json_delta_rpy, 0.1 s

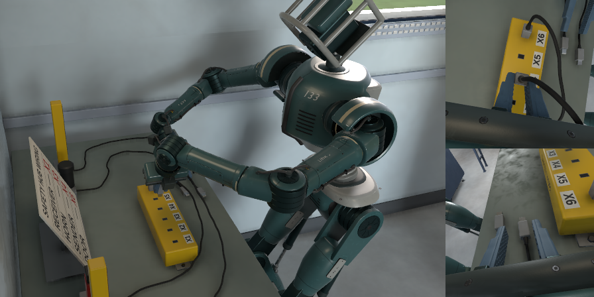R 427 -142 867, -9 86 -49, 99 11 1, 38. L 540 15 951, 1 -50 -87, -100 1 -2, 17. Base. Camera 848 1159 1775, -34 -79 -50, -93 36 5

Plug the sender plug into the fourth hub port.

{"left": {"position": {"x": 0.2, "y": 0.0, "z": -7.6}, "grip": 0.00}}
